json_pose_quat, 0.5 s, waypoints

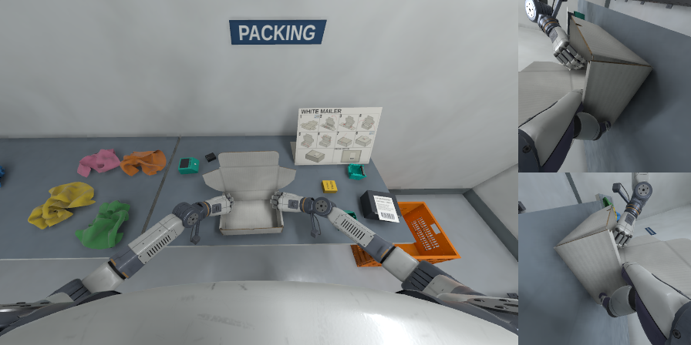R 489 -97 832, 55 21 -81, -5 97 22, 7, tips 15 45 120, 21 67 124, 4 68 125, -12 70 121, -27 72 109. L 486 164 830, 63 10 -77, -10 99 5, 4, tips 14 -45 123, 21 -64 124, 4 -65 124, -12 -65 122, -28 -65 109. Base. Head 0 53. Camera 123 0 1557, 60 0 -80, 0 -100 0
{"right": {"position": [0.489, -0.097, 0.832], "rotation": [0.286, 0.010, 0.951, 0.114], "gripper": 0.007, "thumb": [0.015, 0.045, 0.120], "index": [0.021, 0.067, 0.124], "middle": [0.004, 0.068, 0.125], "ring": [-0.012, 0.070, 0.121], "little": [-0.027, 0.072, 0.109]}, "left": {"position": [0.486, 0.164, 0.830], "rotation": [0.334, -0.037, 0.941, 0.039], "gripper": 0.004, "thumb": [0.014, -0.045, 0.123], "index": [0.021, -0.064, 0.124], "middle": [0.004, -0.065, 0.124], "ring": [-0.012, -0.065, 0.122], "little": [-0.028, -0.065, 0.109]}, "base": [0.000, 0.000, 0.000], "head": [-0.003, 0.924]}

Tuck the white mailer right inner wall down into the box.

{"right": {"position": [0.491, -0.096, 0.830], "rotation": [0.345, -0.007, 0.937, 0.051], "gripper": 0.000, "thumb": [0.019, 0.062, 0.113], "index": [0.020, 0.060, 0.122], "middle": [0.004, 0.062, 0.123], "ring": [-0.012, 0.066, 0.120], "little": [-0.027, 0.068, 0.108]}, "left": {"position": [0.486, 0.164, 0.827], "rotation": [0.337, -0.035, 0.940, 0.038], "gripper": 0.000, "thumb": [0.015, -0.064, 0.114], "index": [0.021, -0.057, 0.122], "middle": [0.004, -0.058, 0.122], "ring": [-0.012, -0.062, 0.121]}, "head": [-0.005, 0.924]}
